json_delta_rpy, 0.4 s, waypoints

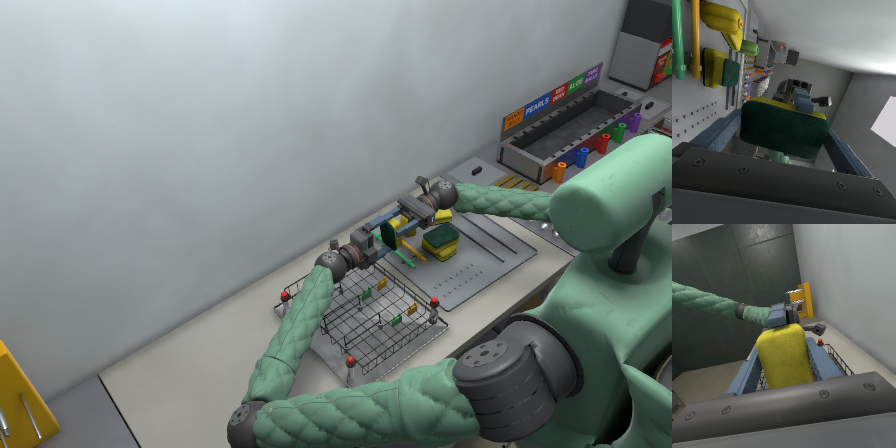R 728 -103 1052, -1 100 0, 100 1 0, 59. L 729 -91 1034, 1 -100 0, 0 0 100, 110. Base. Camera -216 740 2171, 62 -43 -66, -61 -79 -6

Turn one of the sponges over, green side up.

{"right": {"position": {"x": 0.2, "y": -0.4, "z": -0.1}}, "left": {"position": {"x": 0.2, "y": -0.9, "z": -0.6}, "rotation": {"roll": 0.1, "pitch": 0.0, "yaw": 0.0}, "grip": 0.86}, "base": {"forward": 0.0, "left": -0.1, "turn_left": 0.0}}
